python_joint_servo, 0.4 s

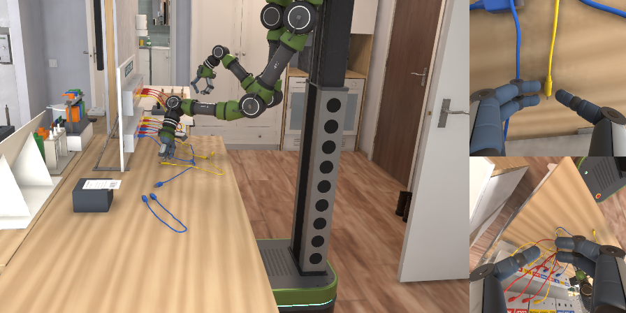R joints 34 -6 136 11 -87 -163, 423 -369 1033, 22 26 -94, -76 64 0, 20, tips 0 -19 130, 12 18 131, -12 18 131. L joints -24 20 69 -39 -87 -83, 586 72 822, 8 -6 -99, 34 94 -3, 20, tips 0 19 130, 12 -18 131, -12 -18 130. Torso joints 688. Base. Camera 528 1843 1429, -13 -94 -31, -99 12 5
right.servo_j([0.592, -0.101, 2.369, 0.192, -1.522, -2.840])
right.gripper.move(0.020)
right.move_thumb(0.000, -0.019, 0.130)
right.move_index(0.012, 0.018, 0.131)
right.move_middle(-0.012, 0.018, 0.131)
left.servo_j([-0.411, 0.344, 1.210, -0.676, -1.524, -1.445])
left.gripper.move(0.020)
left.move_thumb(0.000, 0.019, 0.130)
left.move_index(0.012, -0.018, 0.131)
left.move_middle(-0.012, -0.018, 0.130)
torso.move(0.688)
base.move(0.000, 0.000, 0.000)

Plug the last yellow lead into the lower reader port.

left.servo_j([-0.415, 0.366, 1.110, -0.680, -1.482, -1.369])
left.move_thumb(0.000, 0.019, 0.129)
left.move_index(0.012, -0.018, 0.130)
left.move_middle(-0.012, -0.017, 0.130)
